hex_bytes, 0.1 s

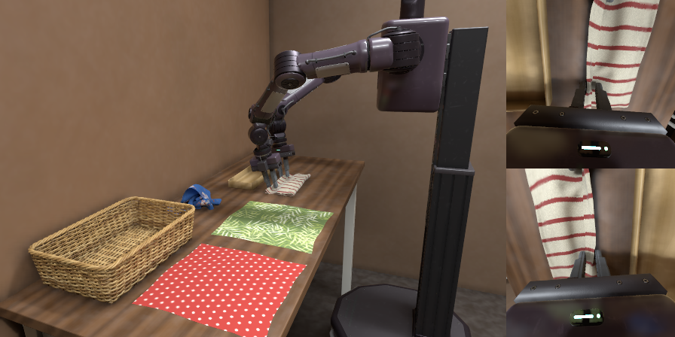R 119 469 1474, 14 97 -21, -90 22 39, 18. L 61 469 1342, 24 97 4, 90 -21 -38, 18. Base. Camera 489, -1 29 96, 100 3 0

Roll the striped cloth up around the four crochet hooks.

80B7FF7C37EE8017FEC698088017C280F7FB803C5C800800800
